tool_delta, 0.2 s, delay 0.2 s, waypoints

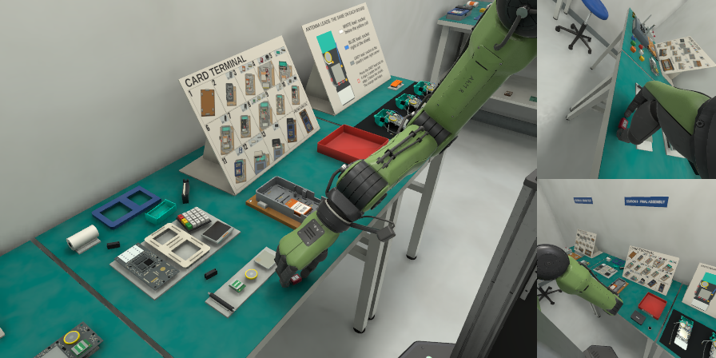R 54 608 550, -14 97 21, -83 0 -55, 15, tips 15 26 124, 15 69 125, 6 43 74, -10 40 66. Base. Camera 1443, 0 57 82, 100 0 0

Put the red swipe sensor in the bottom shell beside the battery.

R500500500500499501489t500507500i501491500m500501500r500500500 B500500500
